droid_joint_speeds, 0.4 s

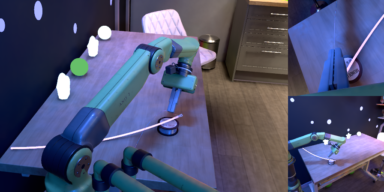R joints -19 64 42 -70 152 -74, 409 113 975, -57 -31 -76, -47 88 0, 0. Camera -190 -466 1512, 56 67 -50, 78 -62 4

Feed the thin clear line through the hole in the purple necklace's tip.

[0.00, 0.17, -0.29, -0.35, 0.39, -0.36, 1.00]
